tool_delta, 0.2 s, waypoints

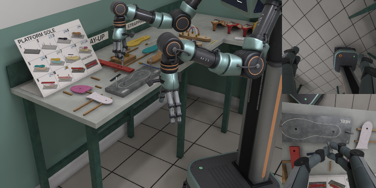R -107 631 1579, 2 99 -12, -49 -9 -87, 0, tips 0 -6 145, 12 9 147, -12 2 144. L 85 611 1037, 0 100 0, -27 0 96, 126, tips 0 75 145, 12 -74 147, -12 -74 147. Base. Camera 1584, -1 47 88, 100 2 0

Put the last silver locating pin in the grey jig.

R501502500500500500501t500511495i500486494m500497499 L501498501500500500500 B503527457
